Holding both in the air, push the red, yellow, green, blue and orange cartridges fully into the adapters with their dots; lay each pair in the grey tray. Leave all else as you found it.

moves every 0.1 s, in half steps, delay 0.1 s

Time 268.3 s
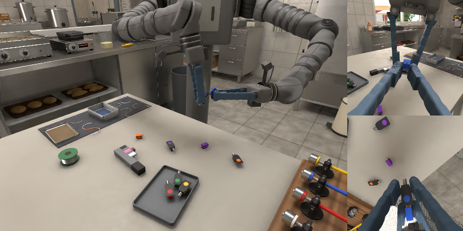C529 R521573399519597486490516598018e451525467 L530568401400500490491517598010e647529460

R507496500497500499500
R513492501497502499500
R517488503
R517486503
R515486504
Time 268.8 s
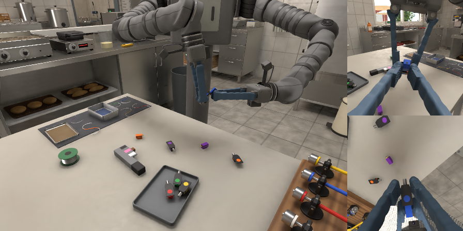C529 R522572399519597485491517598018e451524467 L530568401400500490491517598010e647529460

R514486503
R515486504
R518486505
R522486504 L498502501
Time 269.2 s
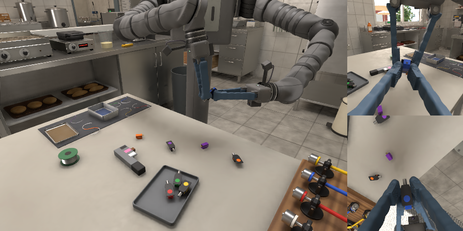C529 R525570400519597485491517598018e453523466 L531568400400500490490517598010e647529460

R525486505
R523488506499498498500
R518492505
R507498503
